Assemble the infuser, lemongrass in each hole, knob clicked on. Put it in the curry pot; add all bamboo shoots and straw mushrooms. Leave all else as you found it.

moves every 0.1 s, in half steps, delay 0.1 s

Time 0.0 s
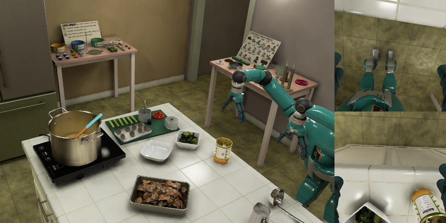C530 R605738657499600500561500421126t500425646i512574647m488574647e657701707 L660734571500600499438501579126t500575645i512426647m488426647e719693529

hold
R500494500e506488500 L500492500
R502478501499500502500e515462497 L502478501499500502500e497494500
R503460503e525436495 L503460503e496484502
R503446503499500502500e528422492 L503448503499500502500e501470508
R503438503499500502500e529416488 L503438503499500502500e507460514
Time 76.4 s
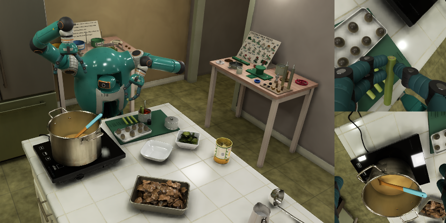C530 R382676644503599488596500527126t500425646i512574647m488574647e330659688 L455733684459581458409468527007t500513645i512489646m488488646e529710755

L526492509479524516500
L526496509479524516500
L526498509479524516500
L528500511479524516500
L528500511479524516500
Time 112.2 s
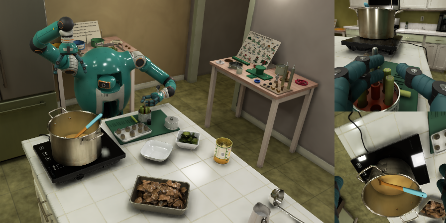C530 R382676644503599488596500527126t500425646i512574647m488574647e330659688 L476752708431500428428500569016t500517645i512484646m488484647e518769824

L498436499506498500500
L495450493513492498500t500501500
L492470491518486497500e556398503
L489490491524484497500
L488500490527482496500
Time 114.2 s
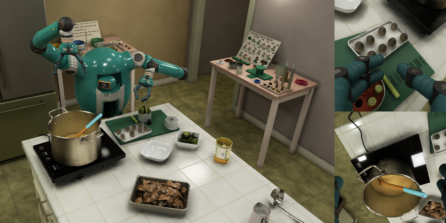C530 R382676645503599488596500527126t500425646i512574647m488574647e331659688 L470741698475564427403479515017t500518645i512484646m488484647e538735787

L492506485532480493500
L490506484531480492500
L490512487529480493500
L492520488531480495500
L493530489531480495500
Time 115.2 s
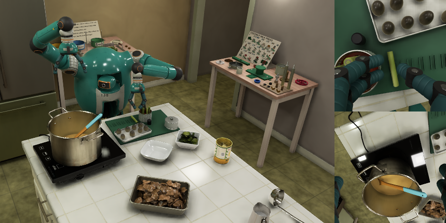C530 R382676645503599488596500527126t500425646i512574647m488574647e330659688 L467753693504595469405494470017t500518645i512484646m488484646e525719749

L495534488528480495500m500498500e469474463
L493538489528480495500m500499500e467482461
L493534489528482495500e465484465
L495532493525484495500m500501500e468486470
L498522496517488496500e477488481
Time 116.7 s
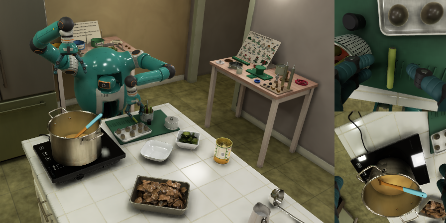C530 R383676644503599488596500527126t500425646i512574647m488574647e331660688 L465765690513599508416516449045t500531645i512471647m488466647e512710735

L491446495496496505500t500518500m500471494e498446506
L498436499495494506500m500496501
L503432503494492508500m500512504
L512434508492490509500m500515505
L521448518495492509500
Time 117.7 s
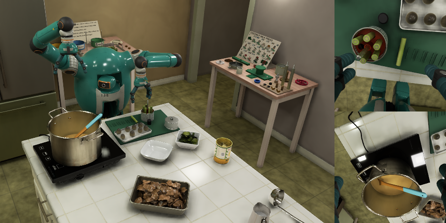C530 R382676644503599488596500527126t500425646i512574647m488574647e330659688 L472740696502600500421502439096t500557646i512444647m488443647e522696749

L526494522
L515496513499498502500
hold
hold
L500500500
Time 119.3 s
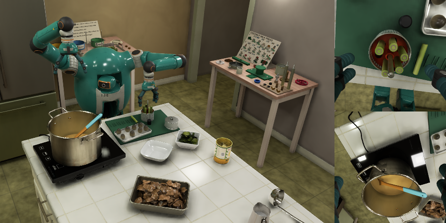C530 R383676645503599488596500527126t500425646i512574647m488574647e330659688 L483752703500600499422499437096t500557646i512444647m488443647e531702760

L500544500
L500536500
L500530500
L500520500
L500512500
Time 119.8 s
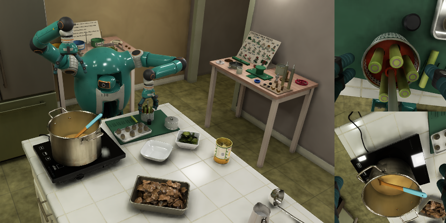C530 R382676645503599488596500527126t500425646i512574647m488574647e330659688 L483763703500600499422499437096t500557646i512444647m488443647e532707760

L500506500
hold
hold
Lt500498500i500505500m500504500
hold
Lt500498500i500505500m500504500
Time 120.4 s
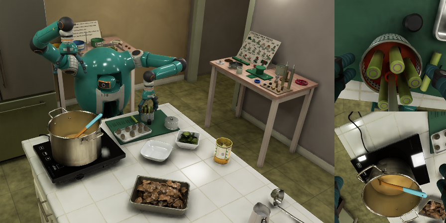C530 R383676644503599488596500527126t500425646i512574647m488574647e330659688 L483765703500600499422499437093t500556646i512446647m488445647e532708760

Lt500497500i500505500m500504500
Lt500497500i500505500m500505500
Lt500497500i500505500
Lt500497500i500505500m500505500
Lt500496500i500505500m500505500
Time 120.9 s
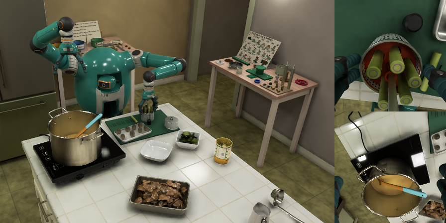C530 R382676644503599488596500527126t500425646i512574647m488574647e330659688 L483765703500600499422499437083t500552646i512453647m488451647e532708760

Lt500496500i500505500m500505500
Lt500496500i500501500m500505500
Lt500501500m500501500
Lt500495500i500504500m500503500
Lt500489500i500509500m500507500
Lt500485499i500512499m500511499
hold
Lt500485499i500513499m500512499
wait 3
L500498503
L502494507500504500500
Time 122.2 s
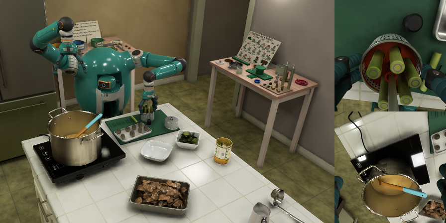C530 R382676644503599488596500527126t500425646i512574647m488574647e330659688 L483765703500600499422499437075t500548645i512456647m488456647e532708760

L507492511500512500500
L510492516500520500500
L513496522500526500500
L513498522500528500500
L511500518500520500500
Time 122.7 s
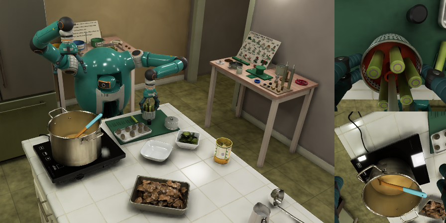C530 R382676645503599488596500527126t500425646i512574647m488574647e330659688 L485764707500600499413499451075t500548645i512456647m488456647e533707764

L507502511500512500500
L503504505
L503504503
hold
hold
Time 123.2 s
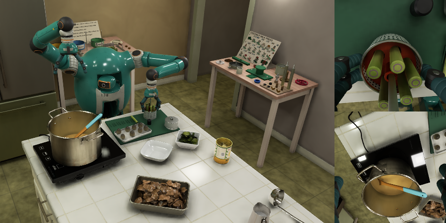C530 R382676644503599488596500527126t500425646i512574647m488574647e330659688 L487765710499600499409499458075t500549645i512457647m488456647e535708768

Li500512499m500511499
L500502500t500493500i500506500m500505500
Lt500501500i500499500m500499500
Lt500502500i500498500m500498500
Lt500503500i500497500m500497500
Lt500503500i500496500m500496500
Lt500506500i500492500m500493500
Lt500503500
hold
Lm500498500
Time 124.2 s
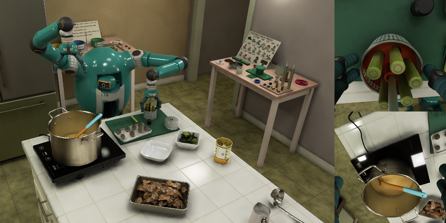C530 R383676644503599488596500527126t500425646i512574647m488574647e330659688 L487765710499600499409499458089t500555645i512448647m488449647e535708768

hold
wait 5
L500496500
L499486502
L500472500
L500456500
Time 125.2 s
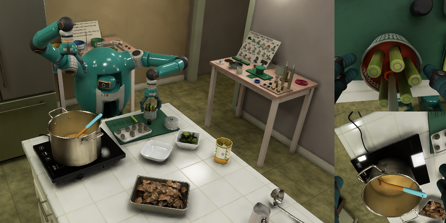C530 R383676644503599488596500527126t500425646i512574647m488574647e330659688 L487764710499600499409499458091t500555645i512447647m488447647e535707768

L500438500
L500426500
L500422500
L500430500
L500446500
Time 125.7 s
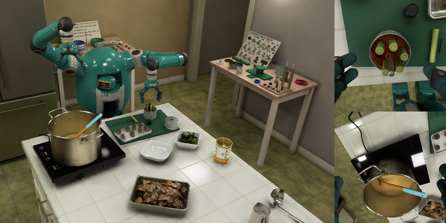C530 R382676645503599488596500527126t500425646i512574647m488574647e330659688 L487749710499600499409499458091t500555645i512447647m488447647e534699768

L500468500
hold
hold
Lt500498500i500501500m500501500
L495500496t500490500i500509500m500509500
L489502491501500498500t500487500i500512500m500512500
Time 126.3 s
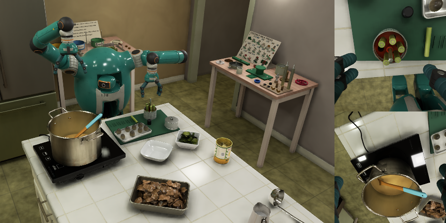C530 R383676644503599488596500527126t500425646i512574647m488574647e330659688 L487739710499600499409499458090t500554645i512447647m488447647e533696767

L482502482i500512500m500512500e486492473
L474504475501498496500i500512500m500512500
L465504470502496494500t500497500i500512500m500512500
L460502466504496495500t500496500i500512500m500512500
L459504465504496495500t500491500i500512500m500512500
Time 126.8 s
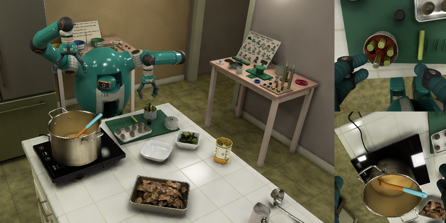C530 R383676644503599488596500527126t500425646i512574647m488574647e330659688 L481740704502600501410502456061t500542645i512463647m488464647e529695759

L462506465502496494500t500488500i500512500m500512500
L462504465501496496500t500488500i500512500m500513500
L460504466501496496500t500488500i500505500m500506500e460484458
L462508468503498497500t500488500i500506500m500506500e459474465
L467510471503498497500t500498499i500503499m500503499
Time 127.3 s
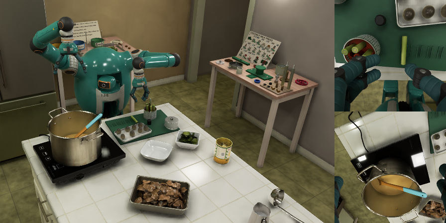C530 R383676644503599488596500527126t500425646i512574647m488574647e330659688 L470741695507600504412508453030t500527646i512480647m488480647e518693745

L476518479501496496500t500495498i500508498m500507498
L486526486t500499500i500501500m500501500
L495532493501498498500t500493499i500503499m500503499
L500538500t500490497i500505498m500505498
L502540501501500498500t500500501i500499501m500499501
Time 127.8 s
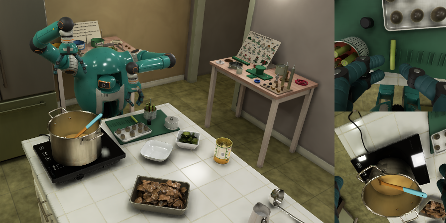C530 R383676644503599488596500527126t500425646i512574647m488574647e330659688 L464747689510599506414512451018t500520645i512484646m488485646e512693738

L502540501500500497500t500499500i500502500m500501500
L502540501500498497500t500503503i500496502m500496502
L502540501501498498500t500501501
L502538501501498498500
L502538501501498498500i500499500
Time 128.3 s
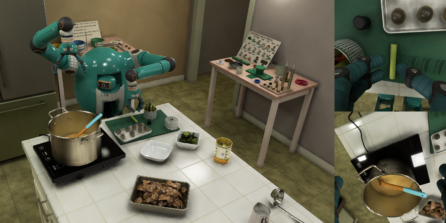C530 R382676644503599488596500527126t500425646i512574647m488574647e330659688 L465757690512599507414514450014t500517645i512485646m488485646e512699737

L502534501
L502530501501500498500
L502522501
L501512498
L500506500
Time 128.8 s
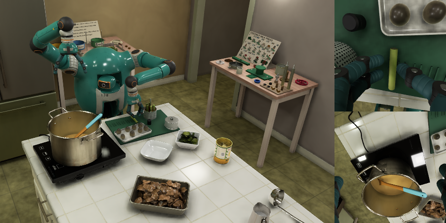C530 R382676644503599488596500527126t500425646i512574647m488574647e330659688 L465767690513599508415516450016t500517645i512484646m488484647e512704736

L500502500
hold
hold
L500506500500498500500
L500512500
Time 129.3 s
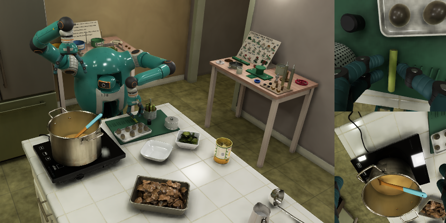C530 R382676644503599488596500527126t500425646i512574647m488574647e330659688 L465767690513599508415515450016t500517645i512484646m488484647e512704736

L500520500
L502522501
L502522501
L500518500
L498516499
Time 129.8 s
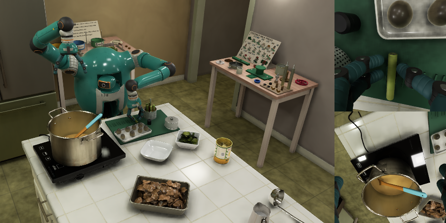C530 R383676644503599488596500527126t500425646i512574647m488574647e330659688 L466773690513599508415516449016t500517645i512484646m488484647e513707736

L500514500
L500512500
L500508500
hold
hold
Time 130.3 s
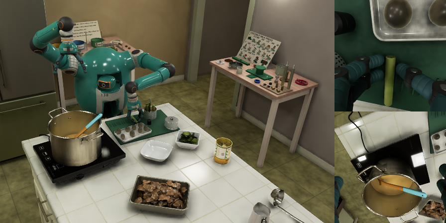C530 R382676645503599488596500527126t500425646i512574647m488574647e330659688 L465775690513599508415515449015t500516645i512484646m488484647e512708736

Lt500498501i500504500m500505500
Lt500497501i500505500m500506500
Lt500496501
Lt500496500i500505500
Lt500501500i500505500m500501499
Lt500496498i500503499m500506498
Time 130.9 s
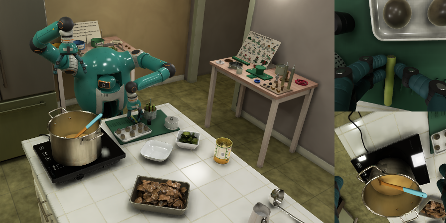C530 R382676645503599488596500527126t500425646i512574647m488574647e330659688 L465775690513599508415515449009t500514646i512488647m488487648e512708736

Lt500491496i500506497m500509496
Lt500486494i500509495m500512495
Lm500511496
Lt500488495m500510496
hold
Le501516498
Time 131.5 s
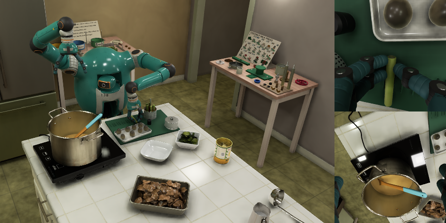C530 R382676645503599488596500527126t500425646i512574647m488574647e330659688 L465776690513599508415515449006t500512645i512489646m488489647e512709736

Le503536500
Le503548500
Le502550501
L502500501e499542502
L503494500e499520502
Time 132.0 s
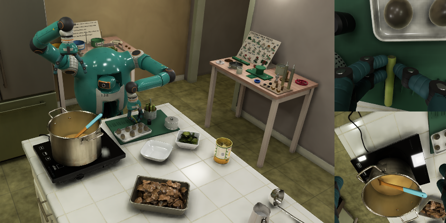C530 R382676644503599488596500527126t500425646i512574647m488574647e331660688 L465776690513599508415515449006t500512645i512489646m488489647e513718736

L500484500498500499500
L500466500496502499500
L500444500492504501500
L500422503486510504500
L502408504480514504500
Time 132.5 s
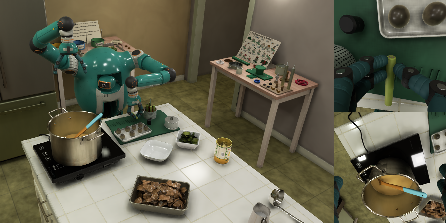C530 R382676644503599488596500527126t500425646i512574647m488574647e330659688 L465766690513599503414513450006t500512645i512489646m488489647e514716737

L502402504478514505500
L500400503478516505500
L500398503478516505500
L502402504476516503500
L505416507476518503500
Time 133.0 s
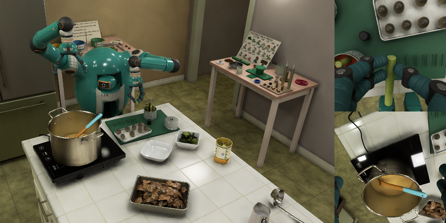C530 R382676644503599488596500527126t500425646i512574647m488574647e330659688 L466738690507598480407499462006t500512645i512489646m488489647e519703743

L509436511475518505500
L514462514474518506500
L520484520472518505500
L524498521471520507500
L524502521471520507500
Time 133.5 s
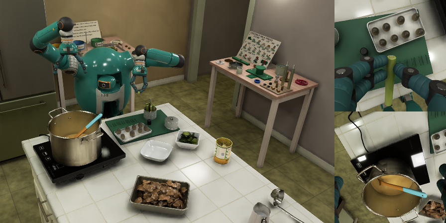C530 R382676644503599488596500527126t500425646i512574647m488574647e330659688 L468726693499590457403489479006t500512645i512489646m488489647e528700756

L523502522472520505500
L523502522472520505500
L523504519471520507500
L523504522471520507500
L523502522471520507500
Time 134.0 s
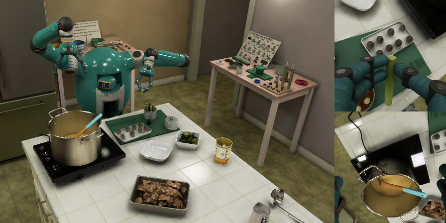C530 R382676644503599488596500527126t500425646i512574647m488574647e330659688 L475726699481573434402480505006t500512645i512489646m488489647e539709780

L522502521471520507500
L522504521471520507500e495494620
L523504519472518505500e486478612
L520502517475518505500e480472588
L515502516478516505500
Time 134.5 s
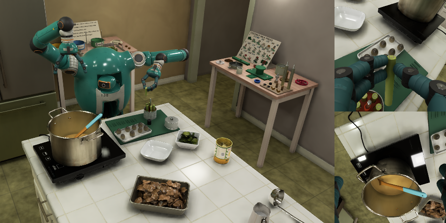C530 R383676645503599488596500527126t500425646i512574647m488574647e330659688 L481726705465551422406480529006t500512645i512489646m488489647e539709812

L515502513478516505500
L518504513476516506500e497580534
L525502516474516506500e496640526
L527504521472518505500
L527504521471520504500
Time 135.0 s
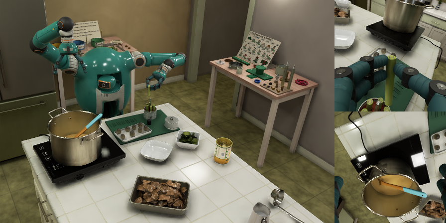C530 R383676644503599488596500527126t500425646i512574647m488574647e330659688 L486726709450530419413484547006t500512645i512489646m488489647e536722826

L523504519471520504500
L521504518471520504500
L523504517472520505500
L520502514475516505500
L512502510482512503500
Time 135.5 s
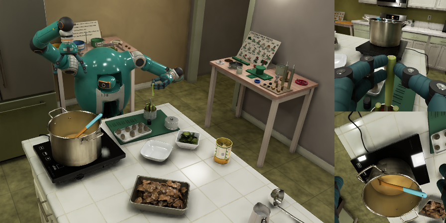C530 R382676645503599488596500527126t500425646i512574647m488574647e330659688 L491726714436508424423494564006t500512645i512489646m488489647e526757824

L506500508489508501500
hold
hold
L500514497
L498528496503500500500
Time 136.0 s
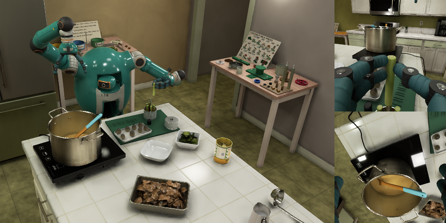C530 R382676645503599488596500527126t500425646i512574647m488574647e330659688 L493726716431500428428500569006t500512645i512489646m488489647e523764822

L498544496504500498500
L498556499
L498562499501500498500
L501560498e478520513
L500552500
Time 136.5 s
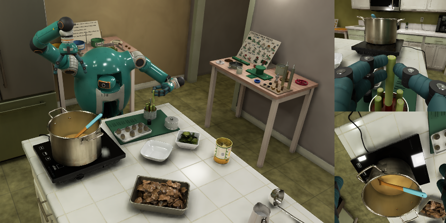C530 R383676644503599488596500527126t500425646i512574647m488574647e330659688 L493739715431502428428499569006t500512645i512489646m488489647e518770823

L500540500
L500528500
L500516500
L500508500
hold
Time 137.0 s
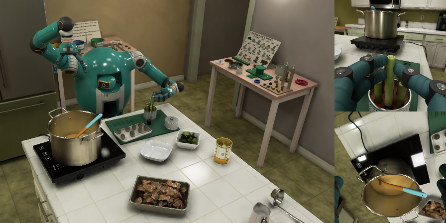C530 R382676644503599488596500527126t500425646i512574647m488574647e330659688 L493749715431502428428499569006t500512645i512489646m488489647e514773825

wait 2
L500502500
L498506499
L498512499
L498514499
L500516500
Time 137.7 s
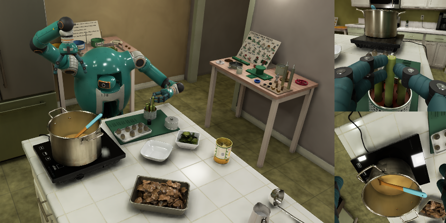C530 R382676644503599488596500527126t500425646i512574647m488574647e330659688 L492750715431502428428499569006t500512645i512489646m488489647e513774825

L500518500
L500524500
L500528500
L500526500
L500520500
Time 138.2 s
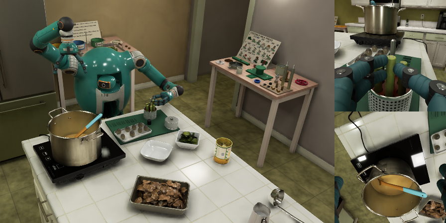C530 R382676644503599488596500527126t500425646i512574647m488574647e330659688 L492756715431502428428499569006t500512645i512489646m488489647e510776825

L500512500
hold
hold
hold
Lt500494498i500504498m500505498
Lt500501500i500501500m500501500
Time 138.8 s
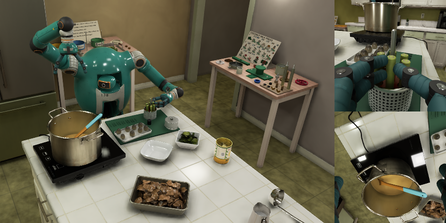C530 R382676644503599488596500527126t500425646i512574647m488574647e330659688 L492759715431502428428499569006t500512645i512489646m488489647e509777826

Lt500502500i500499500m500498500
Lt500502500i500497500m500497500
Lt500502500i500497500m500497500
hold
Li500498500m500497500
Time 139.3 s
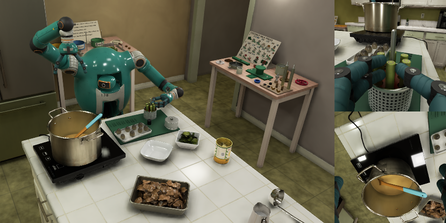C530 R382676644503599488596500527126t500425646i512574647m488574647e330659688 L492759715431502428428499569012t500516645i512486646m488486647e509777826

Lt500501500i500498500
L500492500
L500480500t500501500
L500460500
L500438500i500499500
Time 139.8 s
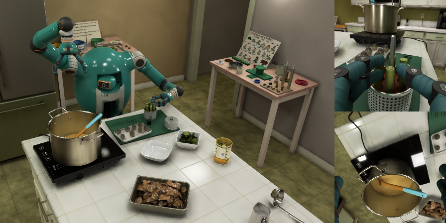C530 R382676644503599488596500527126t500425646i512574647m488574647e330659688 L492756715431502428428499569016t500517645i512484646m488484647e510777826

L501428498501498498500
L503430497504498498500
L508446491510496495500e548448493
L513472485519494490500
L518492479524492487500
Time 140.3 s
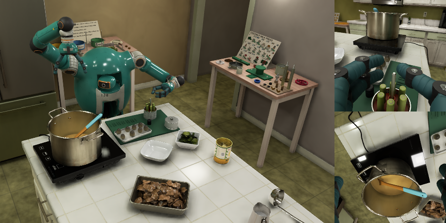C530 R383676644503599488596500527126t500425646i512574647m488574647e330659688 L494740714433509426426498567017t500517645i512483646m488484647e520767824

L521504476529492485500
L519510474533492483500
L521510473531490482500
L521510473531490482500
L521510473531490482500
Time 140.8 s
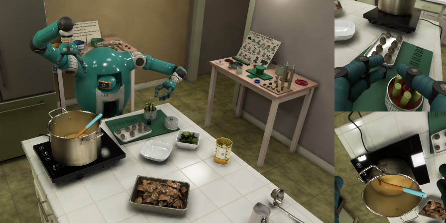C530 R382676645503599488596500527126t500425646i512574647m488574647e330659688 L500742707443540428420491559017t500517645i512483646m488483647e533745820

L522510474531490482500
L522510474531490482500
L522510474531490482500
L521510473530490483500
L521510473530490483500
